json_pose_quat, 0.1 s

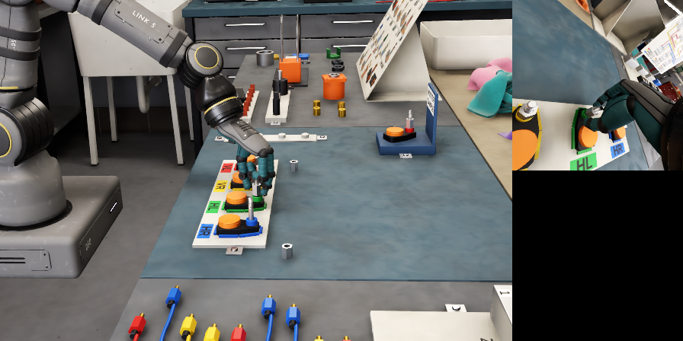R 475 -46 44, -1 0 -100, 78 -63 -1, 14, tips 13 21 105, 13 58 106, 5 37 61. Base. Camera 574 -1055 469, -9 93 -37, 100 8 -4
{"arm": {"position": [0.475, -0.046, 0.044], "rotation": [0.002, -0.902, -0.431, 0.005], "gripper": 0.014, "thumb": [0.013, 0.021, 0.105], "index": [0.013, 0.058, 0.106], "middle": [0.005, 0.037, 0.061]}, "base": [0.000, 0.000, 0.000]}

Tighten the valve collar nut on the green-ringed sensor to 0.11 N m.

{"arm": {"position": [0.476, -0.046, 0.045], "rotation": [0.001, -0.806, -0.592, 0.001], "index": [0.012, 0.058, 0.106], "middle": [0.006, 0.037, 0.062]}}
